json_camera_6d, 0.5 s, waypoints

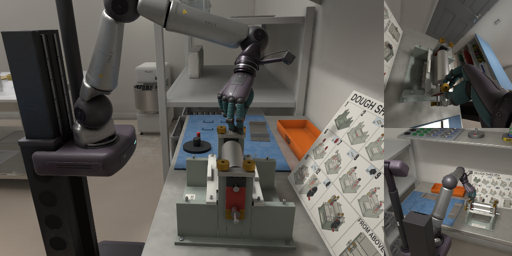R 124 -2 740, 2 94 34, -52 30 -80, 10, tips 7 34 123, 24 61 125, 5 57 124, -10 43 56, -22 41 51. Base. Camera 439, -2 -94 -34
{"arm": {"position": [0.124, -0.002, 0.740], "rotation": [0.853, 0.163, -0.495, -0.521, 0.301, -0.799], "gripper": 0.010, "thumb": [0.007, 0.034, 0.123], "index": [0.024, 0.061, 0.125], "middle": [0.005, 0.057, 0.124], "ring": [-0.010, 0.043, 0.056], "little": [-0.022, 0.041, 0.051]}, "base": [0.000, 0.000, 0.000]}

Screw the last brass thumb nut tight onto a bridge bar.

{"arm": {"position": [0.123, -0.003, 0.741], "rotation": [0.784, 0.200, -0.587, -0.620, 0.283, -0.732], "gripper": 0.000, "thumb": [0.029, 0.060, 0.111], "index": [0.020, 0.043, 0.117], "middle": [0.006, 0.051, 0.121], "ring": [-0.010, 0.043, 0.056], "little": [-0.021, 0.041, 0.052]}, "base": [0.000, 0.000, 0.000]}
